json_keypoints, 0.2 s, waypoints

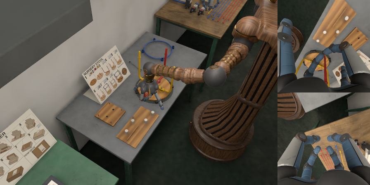R 539 -485 388, 0 0 -100, 43 -90 0, 40, tips 0 -30 179, 30 0 179, 0 30 179, -29 0 178. L 490 663 269, 0 0 -100, 18 98 0, 6, tips 0 13 163, 128 0 171, 0 -13 163, -122 0 175. Base. Camera -42 1617 1579, 35 -55 -75, -84 -54 1
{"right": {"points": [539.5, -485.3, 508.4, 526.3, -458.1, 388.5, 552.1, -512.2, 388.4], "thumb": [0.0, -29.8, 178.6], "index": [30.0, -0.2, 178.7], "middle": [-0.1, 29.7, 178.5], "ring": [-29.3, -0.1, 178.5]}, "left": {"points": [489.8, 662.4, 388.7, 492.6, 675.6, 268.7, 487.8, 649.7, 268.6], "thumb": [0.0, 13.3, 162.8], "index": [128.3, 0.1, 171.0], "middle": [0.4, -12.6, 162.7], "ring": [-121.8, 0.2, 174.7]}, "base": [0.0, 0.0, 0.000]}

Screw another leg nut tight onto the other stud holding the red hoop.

{"right": {"points": [539.6, -485.4, 508.8, 526.6, -458.1, 388.8, 552.4, -512.2, 388.7], "index": [30.1, -0.2, 178.7], "middle": [-0.1, 29.8, 178.5], "ring": [-29.4, -0.1, 178.4]}, "left": {"points": [491.6, 639.6, 436.8, 493.6, 649.0, 316.8, 488.4, 629.5, 316.8], "thumb": [0.0, 10.1, 160.6], "index": [124.9, 0.1, 172.7], "middle": [0.3, -8.0, 159.4], "ring": [-121.4, 0.2, 175.0]}, "base": [0.0, -0.1, 0.000]}
